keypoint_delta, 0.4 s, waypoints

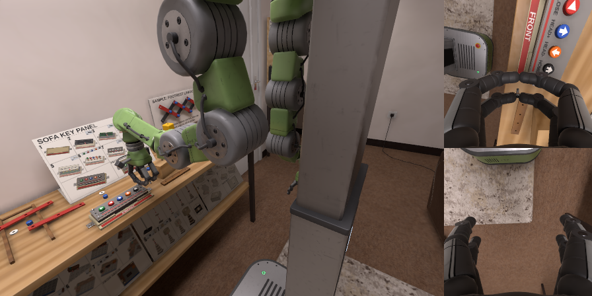R 371 720 854, 0 100 0, -77 0 63, 126, tips 18 -74 147, 18 74 147, -18 74 147, -18 -74 147. L -341 432 653, -1 100 -2, -87 0 49, 0, tips 18 8 130, 18 -5 130, -18 -10 131, -18 9 131. Base. Camera 1330, -4 43 90, 100 9 0

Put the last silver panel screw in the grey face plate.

R501500500498502501498499500i500500500m500500500r500500500 L464507505498500502495500497t500499499i500502499m500505498r500495498 B500500500
